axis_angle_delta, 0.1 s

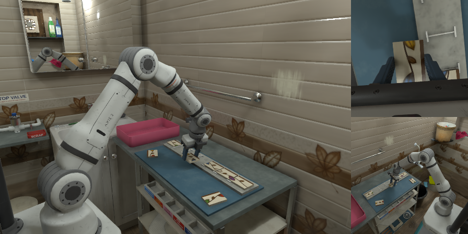R 632 56 71, 9 33 -94, 96 -27 0, 55. Camera -126 -623 560, 67 69 -28, 71 -70 -1

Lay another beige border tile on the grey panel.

position: 4.3 -0.6 -0.6; rotation: 0.00 0.01 1.00 2.2; gripper: 4.5
